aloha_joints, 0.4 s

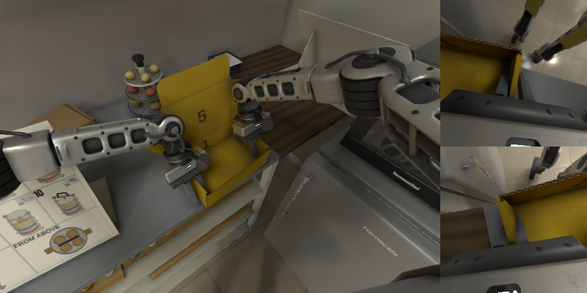R joints 82 17 -119 53 106 -82 6, 481 -199 20, -33 -18 -93, -47 88 -1, 9. L joints 68 18 -95 81 -83 74 -92, 363 1 26, -37 -22 -90, -48 88 -2, 19. Torso joints 469. Base. Head -10 50. Camera 112 -14 518, 63 -11 -76, -17 -98 0
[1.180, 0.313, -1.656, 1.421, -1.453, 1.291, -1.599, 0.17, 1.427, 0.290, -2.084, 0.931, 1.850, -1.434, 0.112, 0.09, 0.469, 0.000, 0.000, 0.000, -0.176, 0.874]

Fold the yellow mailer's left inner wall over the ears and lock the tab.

[1.139, 0.294, -1.669, 1.346, -1.445, 1.283, -1.655, 0.17, 1.376, 0.219, -2.087, 0.761, 1.887, -1.530, 0.043, 0.00, 0.467, 0.000, 0.000, 0.000, -0.176, 0.873]
